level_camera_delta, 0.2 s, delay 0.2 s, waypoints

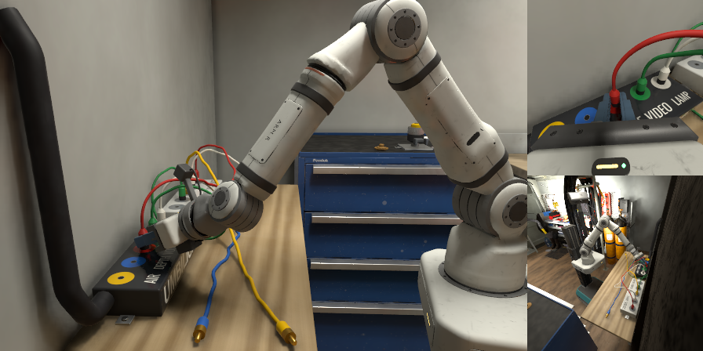R -224 309 718, -80 43 42, 47 0 88, 16. Camera 379, 0 25 97, 100 0 0

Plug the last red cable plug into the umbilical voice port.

R500500500499500499516
